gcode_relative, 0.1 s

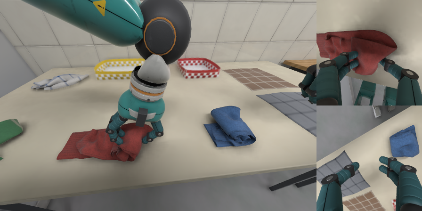R 367 -355 927, 0 -1 -100, 33 94 -1, 45, tips 0 -32 146, 12 30 147, -12 30 147. L 351 63 807, -1 29 -96, 4 -96 -29, 46, tips 0 31 144, 12 -33 146, -12 -32 145. Base. Head 0 40. Camera 193 0 1049, 77 0 -64, 0 -100 0

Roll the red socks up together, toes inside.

T1 G91 G1 X0.0 Y0.0 Z0.0 A0.0 B0.0 C0.0 S45.0
T2 G91 G1 X0.1 Y1.3 Z-0.5 A0.6 B0.0 C0.0 S23.0
T2 M100 (thumb) 0.0 -2.7 -0.5
T2 M100 (index) 0.0 3.4 -0.2
T2 M100 (middle) 0.0 2.8 -0.2
